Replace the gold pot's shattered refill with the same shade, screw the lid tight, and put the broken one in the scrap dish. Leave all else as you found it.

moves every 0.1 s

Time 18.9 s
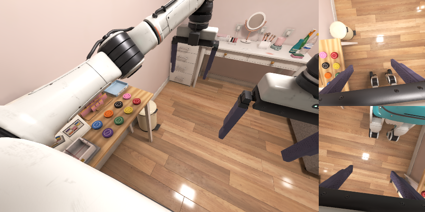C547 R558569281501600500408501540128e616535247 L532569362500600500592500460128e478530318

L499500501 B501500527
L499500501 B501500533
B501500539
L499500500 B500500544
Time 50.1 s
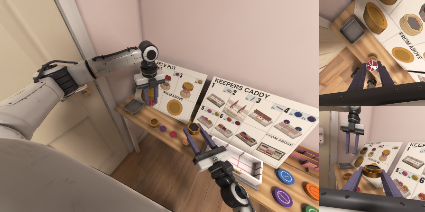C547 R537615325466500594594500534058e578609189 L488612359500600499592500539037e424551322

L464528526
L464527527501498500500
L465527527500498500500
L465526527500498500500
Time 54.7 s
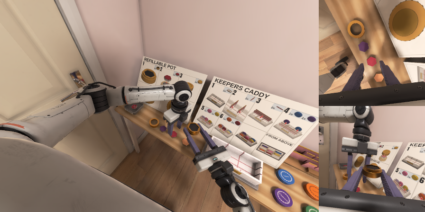C547 R537615325466500594594500534058e578609189 L520635332499600500578500562054e447567320

hold
hold
hold
L500507500500499499500
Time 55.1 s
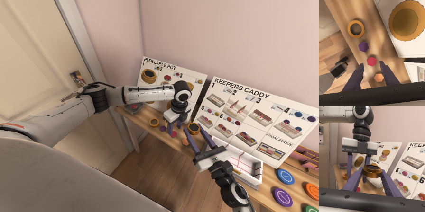C547 R537615325466500594594500534058e578609189 L520636332500600500578500562054e446567320

L500514499500498499503
L499521499500498500500
L500524499500498500500
L500518500
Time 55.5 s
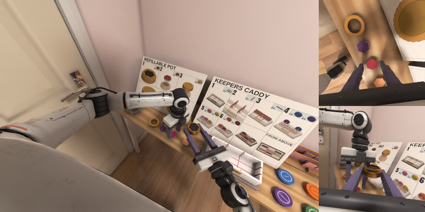C547 R537615325466500594594500534058e578609189 L520645331500600500576500565057e446570318

L500510500500499500495
hold
L500501500
L500500500500500500475
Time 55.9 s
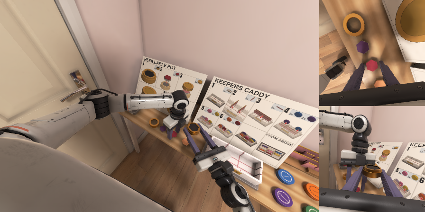C547 R537615325466500594594500534058e578609189 L520646331500600500576500565041e447572317

L500500500
hold
hold
L500500500500500500494
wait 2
L501493500500501500500
L501484500500502500500
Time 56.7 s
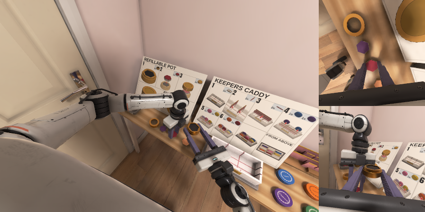C547 R537615325466500594594500534058e578609189 L520645331500600500576500565037e447571318

L502471499500503500500
L502461499500504500500e499482508
L502454499500504500500e501478509
L502451498500504500500e503477509
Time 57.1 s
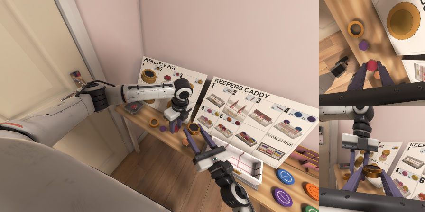C547 R537615325466500594594500534058e578609189 L521630331501600500579499561037e446564321

L503451497500505501500
L505453497499505501500
L513462493499505500500
L521473488500505500500
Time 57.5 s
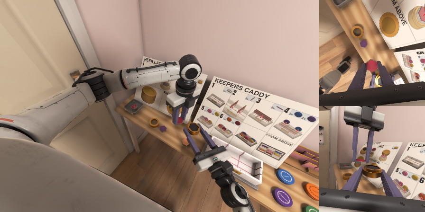C547 R537615325466500594594500534058e578609189 L524610329501600500584500555037e450556323

L530486483500504501500
L534495481500504500500
L528499484
L518500490501502499500
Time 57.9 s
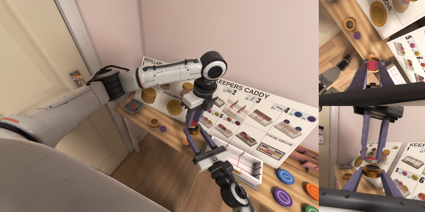C547 R537615325466500594594500534058e578609189 L537606322500600500587500550037e463554321

L508500495
L503500498
hold
hold
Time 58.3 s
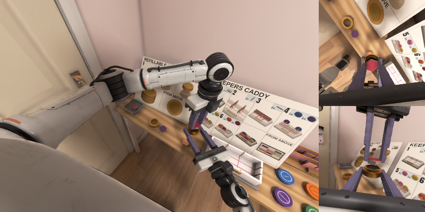C547 R537615325466500594594500534058e578609189 L539606321500600500587500549037e465554321

L500503500
L500505500
L499507501
L499508501
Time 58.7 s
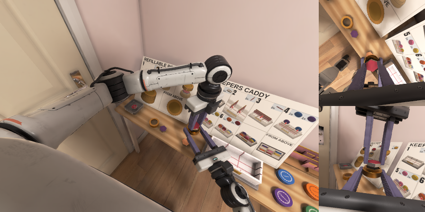C547 R537615325466500594594500534058e578609189 L539608321500600500587500549037e465555321

L500508500
L500506500
L500504500
L500503500
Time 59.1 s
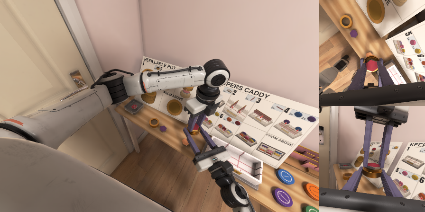C547 R537615325466500594594500534058e578609189 L539610321500600500587500549037e465556320

hold
L500502500499500501500
hold
L500501500500500500500
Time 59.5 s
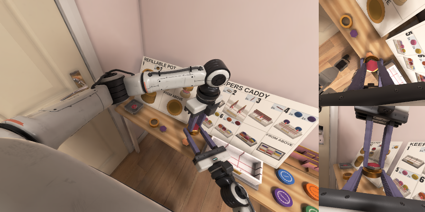C547 R537616325466501594594500534058e579609189 L539611321500600500587500549037e465556320

hold
hold
L500500500
hold
hold
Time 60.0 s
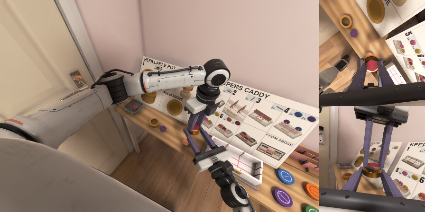C547 R537615325466500594594500534058e579609189 L539610321500600500587500549037e465556320

hold
L500501500500500500514
L500501500500500500513
hold
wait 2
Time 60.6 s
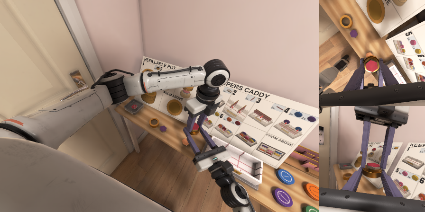C547 R537615325466500594594500534058e578609189 L539611321500600500587500549050e465556320

L499496500
L498492501
L491488506500497500500
L482486511500494500528e483486508
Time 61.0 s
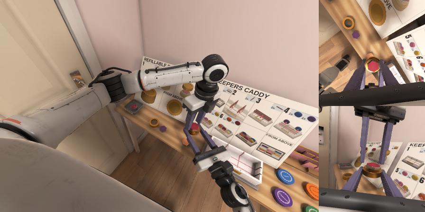C547 R537615325466500594594500534058e578609189 L536607323500600500586500552050e464555321

L471489519500491500500e472485510
L461495525500489500500e463494508
L457503527499487500500e459501505
L458509527499487500500e461503502
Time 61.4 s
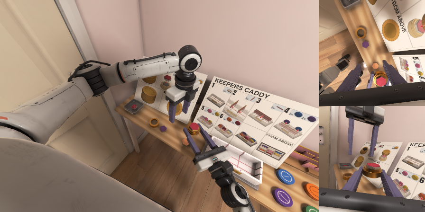C547 R537615325466500594594500534058e578609189 L522605332500600500577500564073e448552324

L462518525500487501500
L465528523500487501500
L467535521500488500500
L468537521500488500500
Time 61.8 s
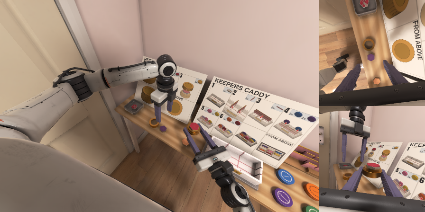C547 R537615325466500594594500534058e578609189 L505618343500600499562500579078e434556323

L469536520500488500500
L471534519500488500500
L478527515501490500500
L486518509501494500500
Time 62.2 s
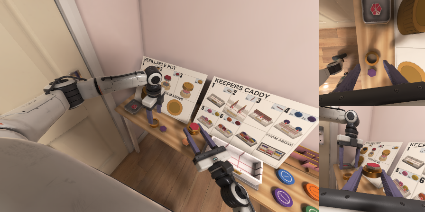C547 R537615325466500594594500534058e579609189 L494632350501600499548500588078e426561320

L493509505501497500500
hold
L500500500
hold
hold
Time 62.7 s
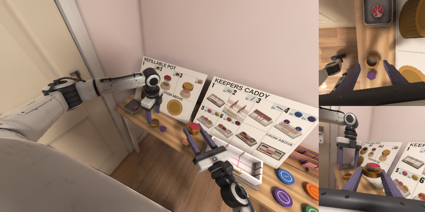C547 R537615325466500594594500534058e578609189 L493633351500600500547500588078e424562319

L500506500
L501514500500500501496
L501523499e505506499
L500528499500500500500e504507498
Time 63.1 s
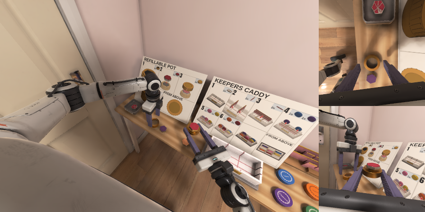C547 R537615325466500594594500534058e578609189 L493640351499600500547500588075e425564319

L500523500500500500506
L500514500
L500506500
hold
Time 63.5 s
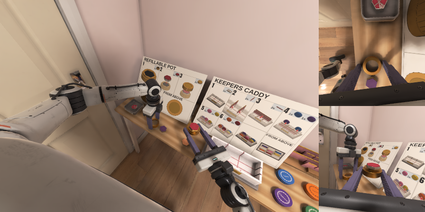C547 R537616325466500594594500534058e578609189 L493646351499600500547501588074e427567318

hold
L500500500500500499473
hold
L500500500500500500500
hold
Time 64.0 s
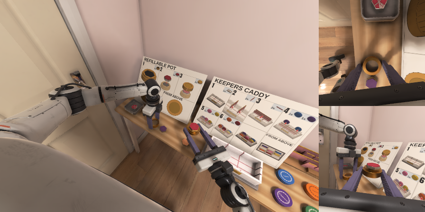C547 R537616325466500594594500534058e578609189 L493646351500600500547500588060e426567318

hold
hold
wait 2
L502494499
L504487498
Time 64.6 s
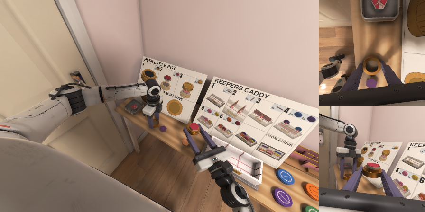C547 R537616325466500594594500534058e578609188 L493645351500600500547500588059e426566318

L508477495
L514469490
L519463487
L523459485
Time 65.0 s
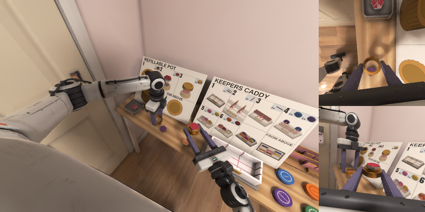C547 R537616325466500594594500534058e578609188 L499633347500600500547500588059e428563320

L524458484499499500500e518484509
L524458484
L524458485500499500500
L524460484500498500500
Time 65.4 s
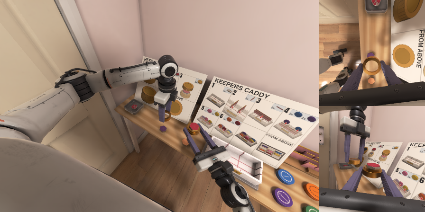C547 R537615325466500594594500534058e578609189 L509614340500600500546500589059e436556323

L527467482
L530476480
L535488477500501501500
L539497475
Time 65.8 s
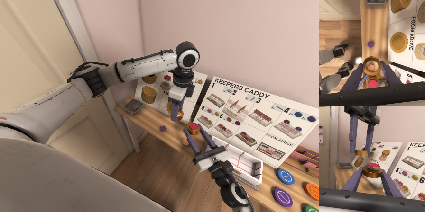C547 R537615325466500594594500534058e578609189 L522603332500600500545500589059e450552324

L539503475e536498495
L535504477500500499500
L526503483
L517502489
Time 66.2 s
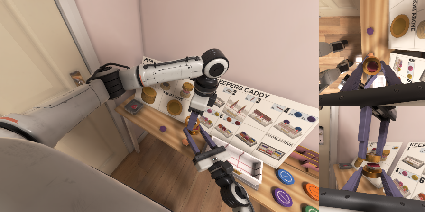C547 R537616325466500594594500534058e578609189 L537604322499600500545500589059e464552322

L508501495
hold
L500500500
hold
L500501500
